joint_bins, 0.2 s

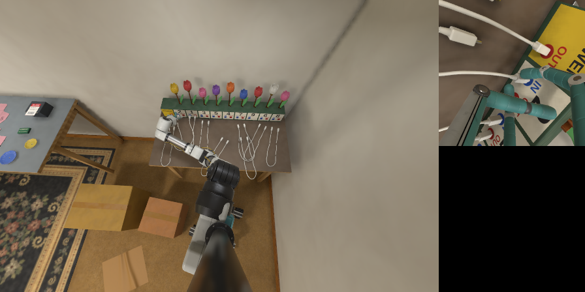R joints 18 23 5 79 -16 -83 66, 542 -653 891, 16 -62 -77, 19 -75 64, 45, tips 0 54 154, 14 12 199, -15 4 195. Torso joints 489. Base. Head -72 66. Camera -6 -66 1991, 12 -38 -92, -95 -31 0

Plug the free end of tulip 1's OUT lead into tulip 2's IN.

128 128 128 128 128 128 128 78 128 128 128 125 124 128 127 131 131 128 128 128 128 128 128
